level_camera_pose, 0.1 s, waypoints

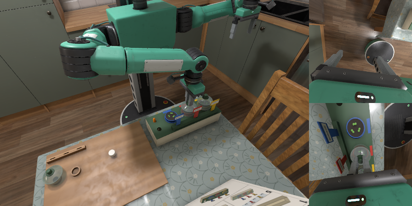R 126 502 498, 0 100 0, -40 -1 91, 14. L 434 350 835, 1 100 0, -91 1 -42, 110. Camera 635, -4 71 70, 100 6 0
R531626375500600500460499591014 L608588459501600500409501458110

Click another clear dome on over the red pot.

R532626375500600500459500591030 L608588459500600500409500458110
